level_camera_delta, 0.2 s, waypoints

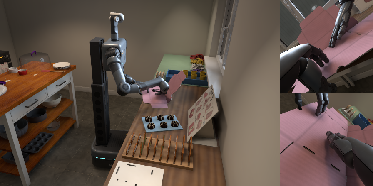R 206 905 1698, 1 100 -1, 2 1 100, 32, tips 58 103 74, 34 145 94, 6 158 95, -22 147 94. L 59 885 1841, 41 91 0, -91 41 -2, 56, tips 16 -11 124, 27 -84 124, 6 -84 125, -16 -83 121. Base. Camera 891, 1 44 90, 100 -2 0

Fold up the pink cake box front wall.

R499508497496500501485i500498504m500490512r500497503 L501500500500500500501t500499500i500500500m500500500r500500500 B500500500
